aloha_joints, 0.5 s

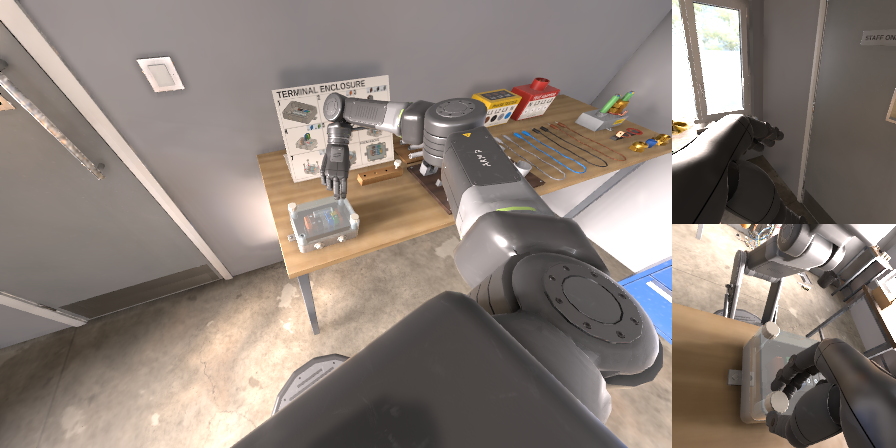R joints 90 41 -104 55 127 -102 -128, 474 -323 89, 0 -1 -100, -78 63 0, 18, tips 15 27 125, 24 61 126, 6 60 126, -10 40 63, -21 39 57. L joints 76 122 -30 139 76 -71 102, 295 444 448, 74 -9 -66, -40 -86 -33, 96, tips 15 12 123, 21 -106 124, 4 -106 125, -13 -107 122, -28 -104 102. Torso joints 347. Base. Head -32 50. Camera 60 -40 553, 53 -34 -78, -54 -84 1
[1.333, 2.127, -0.521, 2.429, 1.319, -1.240, 1.781, 1.00, 0.015, 0.012, 0.123, 0.021, -0.106, 0.124, 0.004, -0.106, 0.125, -0.013, -0.107, 0.122, -0.028, -0.104, 0.102, 1.575, 0.723, -1.810, 0.965, 2.212, -1.778, -2.227, 0.19, 0.015, 0.027, 0.125, 0.024, 0.061, 0.126, 0.006, 0.060, 0.126, -0.010, 0.040, 0.063, -0.021, 0.039, 0.057, 0.347, 0.000, 0.000, 0.000, -0.565, 0.881]

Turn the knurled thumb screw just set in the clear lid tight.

[1.328, 2.124, -0.507, 2.423, 1.326, -1.247, 1.776, 1.00, 0.015, 0.012, 0.123, 0.021, -0.106, 0.124, 0.004, -0.106, 0.125, -0.013, -0.107, 0.122, -0.028, -0.104, 0.102, 1.630, 1.092, -1.839, 1.425, 2.254, -1.076, -1.249, 0.03, 0.016, 0.042, 0.121, 0.022, 0.054, 0.122, 0.005, 0.053, 0.123, -0.010, 0.040, 0.059, -0.021, 0.039, 0.054, 0.344, 0.000, 0.000, 0.000, -0.564, 0.881]
